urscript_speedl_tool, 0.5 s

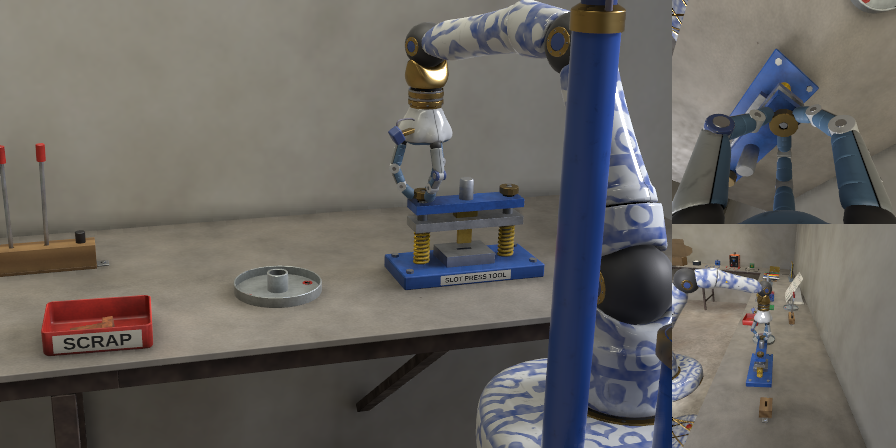R 151 499 1680, 0 100 0, -41 0 91, 26, tips 0 -22 146, 18 10 146, -18 11 146. Base. Camera 657, 0 32 95, 100 0 0

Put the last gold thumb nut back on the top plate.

speedl(in_tool([0.000, 0.001, 0.001, 0.00, 0.01, 2.08]), a=5)
rq_move(234)
set_thumb([0.000, 0.000, 0.000])
set_index([-0.002, 0.002, 0.000])
set_middle([-0.001, -0.002, 0.000])
set_base([0.000, 0.000, 0.000])
